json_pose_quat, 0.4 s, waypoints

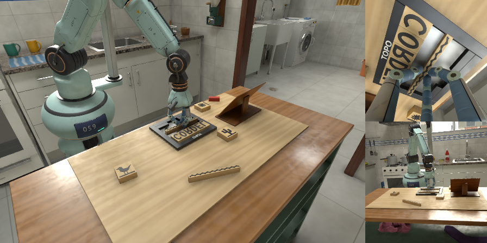R 402 254 42, 1 1 -100, -100 2 -1, 10, tips 0 -16 147, 8 8 145, -9 8 145. Base. Camera 954 -210 496, -65 55 -53, 66 75 -2
{"arm": {"position": [0.402, 0.254, 0.042], "rotation": [0.008, -0.702, 0.712, -0.001], "gripper": 0.010, "thumb": [0.000, -0.016, 0.147], "index": [0.008, 0.008, 0.145], "middle": [-0.009, 0.008, 0.145]}, "base": [0.000, 0.000, 0.000]}

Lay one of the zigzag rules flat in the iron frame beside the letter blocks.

{"arm": {"position": [0.402, 0.255, 0.040], "rotation": [0.007, -0.701, 0.713, -0.005], "gripper": 0.000, "thumb": [0.000, -0.011, 0.145], "index": [0.007, 0.005, 0.144], "middle": [-0.008, 0.005, 0.144]}}
